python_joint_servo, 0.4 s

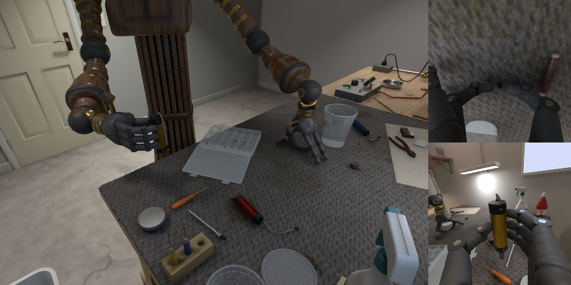R joints 36 -10 39 90 -60 -17, 715 89 249, 39 92 0, 92 -39 0, 22, tips 0 -21 144, 23 19 146, 0 19 146, -23 19 146. L joints 14 35 56 35 -76 11, 471 566 7, 0 0 -100, -86 -50 0, 17, tips 0 19 129, 23 -103 129, 0 -17 131, -23 -101 131. Torso joints 916. Camera 1251 217 543, -85 2 -53, 5 100 -4
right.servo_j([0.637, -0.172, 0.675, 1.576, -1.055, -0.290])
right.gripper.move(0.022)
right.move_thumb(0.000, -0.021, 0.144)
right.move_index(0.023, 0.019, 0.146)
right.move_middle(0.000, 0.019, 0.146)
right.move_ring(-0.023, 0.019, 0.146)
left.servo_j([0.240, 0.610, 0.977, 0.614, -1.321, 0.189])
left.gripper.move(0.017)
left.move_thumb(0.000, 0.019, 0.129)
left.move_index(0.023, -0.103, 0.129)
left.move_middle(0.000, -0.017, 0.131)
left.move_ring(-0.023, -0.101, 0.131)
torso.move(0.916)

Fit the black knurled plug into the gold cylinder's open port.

right.servo_j([0.636, -0.172, 0.677, 1.575, -1.055, -0.289])
right.gripper.move(0.007)
right.move_thumb(0.000, 0.008, 0.131)
right.move_index(0.023, 0.001, 0.138)
right.move_middle(0.000, 0.000, 0.138)
right.move_ring(-0.023, 0.000, 0.138)
left.servo_j([0.236, 0.615, 0.989, 0.618, -1.328, 0.194])
left.gripper.move(0.018)
left.move_thumb(0.000, 0.018, 0.129)
left.move_index(0.023, -0.102, 0.129)
left.move_ring(-0.023, -0.103, 0.129)
